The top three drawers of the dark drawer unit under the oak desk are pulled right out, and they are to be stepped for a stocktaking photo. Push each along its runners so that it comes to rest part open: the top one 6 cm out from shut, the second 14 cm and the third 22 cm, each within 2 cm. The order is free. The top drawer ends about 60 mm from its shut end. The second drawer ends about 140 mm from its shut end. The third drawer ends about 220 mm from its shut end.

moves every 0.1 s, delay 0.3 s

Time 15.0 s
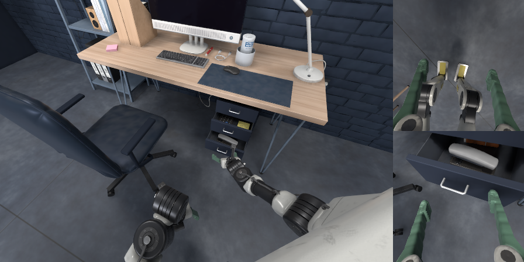C551 R542728385493571570599500511123e578628276 L483680282500600500593500537124e442632204

R495483463
R493481459
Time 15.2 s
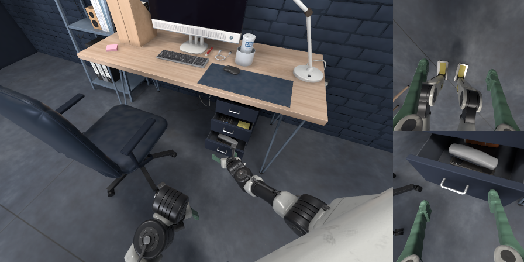C551 R542727383492571570599500511124e581628274 L483680281500600500593500537124e442631204

R494482461
R495486470
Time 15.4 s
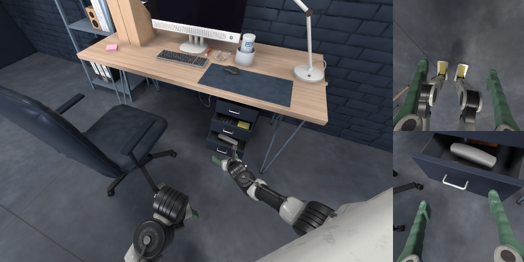C551 R542724378492571570599500512124e583629271 L483680281500600500593500537124e442632204

R497491481
R498496491
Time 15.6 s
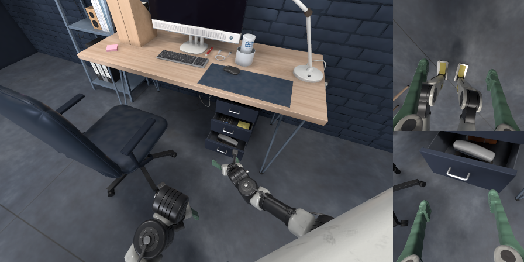C551 R540719368491571570599500512124e590630259 L483680282500600500593500537124e442632204

hold
hold
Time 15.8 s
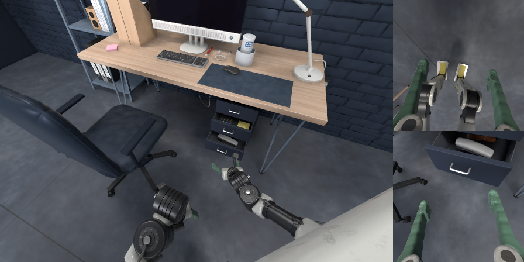C551 R540717364491571570599500512124e591630256 L483680282500600500593500537124e442632204

R500500500
hold
